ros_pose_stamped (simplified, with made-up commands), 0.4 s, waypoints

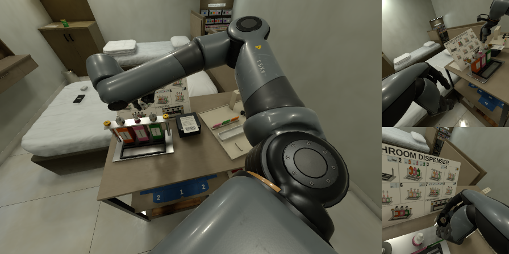R 575 -155 226, 16 6 -98, 32 -95 -1, 15, tips 17 25 123, 25 68 124, 6 45 64, -14 43 57. L 617 356 304, -16 -30 -94, -68 72 -12, 12, tips 17 -26 124, 25 -67 125, 6 -44 75, -13 -40 66. Base. Head -38 48. Camera 113 -48 565, 53 -41 -74, -62 -79 0
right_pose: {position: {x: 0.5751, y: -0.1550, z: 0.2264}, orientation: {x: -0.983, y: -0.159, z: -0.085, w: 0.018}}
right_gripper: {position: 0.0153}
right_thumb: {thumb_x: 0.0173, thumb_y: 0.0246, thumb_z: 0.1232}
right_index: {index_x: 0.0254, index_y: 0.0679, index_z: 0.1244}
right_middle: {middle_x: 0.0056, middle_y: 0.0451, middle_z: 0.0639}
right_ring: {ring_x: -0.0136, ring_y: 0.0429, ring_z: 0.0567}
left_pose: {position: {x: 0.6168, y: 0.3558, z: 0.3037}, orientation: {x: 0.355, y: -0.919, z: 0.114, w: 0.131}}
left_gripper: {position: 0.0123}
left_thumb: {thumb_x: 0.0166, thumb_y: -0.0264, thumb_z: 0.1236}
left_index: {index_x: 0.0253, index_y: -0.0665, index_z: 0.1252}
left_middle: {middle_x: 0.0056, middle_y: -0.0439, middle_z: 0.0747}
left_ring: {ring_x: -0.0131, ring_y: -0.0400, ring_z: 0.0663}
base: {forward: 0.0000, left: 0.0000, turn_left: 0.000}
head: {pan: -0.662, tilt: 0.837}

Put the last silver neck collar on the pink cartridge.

right_pose: {position: {x: 0.5886, y: -0.1123, z: 0.2151}, orientation: {x: -0.981, y: -0.172, z: -0.087, w: 0.022}}
right_gripper: {position: 0.0003}
right_thumb: {thumb_x: 0.0219, thumb_y: 0.0492, thumb_z: 0.1154}
right_index: {index_x: 0.0234, index_y: 0.0442, index_z: 0.1158}
right_middle: {middle_x: 0.0056, middle_y: 0.0446, middle_z: 0.0645}
right_ring: {ring_x: -0.0135, ring_y: 0.0430, ring_z: 0.0568}
left_pose: {position: {x: 0.6166, y: 0.3554, z: 0.3040}, orientation: {x: 0.355, y: -0.919, z: 0.114, w: 0.132}}
left_thumb: {thumb_x: 0.0174, thumb_y: -0.0263, thumb_z: 0.1236}
left_index: {index_x: 0.0256, index_y: -0.0657, index_z: 0.1252}
left_middle: {middle_x: 0.0056, middle_y: -0.0434, middle_z: 0.0749}
left_ring: {ring_x: -0.0132, ring_y: -0.0400, ring_z: 0.0661}
base: {forward: -0.0001, left: 0.0000, turn_left: 0.000}
